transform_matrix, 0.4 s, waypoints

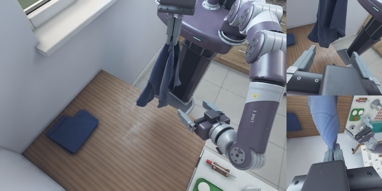R 435 106 613, 37 29 -88, -43 89 12, 7. L 469 272 425, -37 -79 -50, -91 42 0, 94. Base. Camera 790 308 957, -38 -33 -86, -69 73 3
right matrix: -0.823 -0.432 0.370 0.435 -0.338 0.894 0.294 0.106 -0.457 0.117 -0.881 0.613; gripper: 0.007
left matrix: -0.212 -0.906 -0.366 0.469 -0.452 0.423 -0.785 0.272 0.867 -0.001 -0.499 0.425; gripper: 0.094
base: 0.000 0.000 0.000

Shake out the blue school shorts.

right matrix: -0.792 -0.490 0.364 0.420 -0.394 0.865 0.310 0.123 -0.467 0.102 -0.878 0.613
left matrix: -0.238 -0.881 -0.410 0.459 -0.444 0.474 -0.761 0.281 0.864 0.001 -0.504 0.430
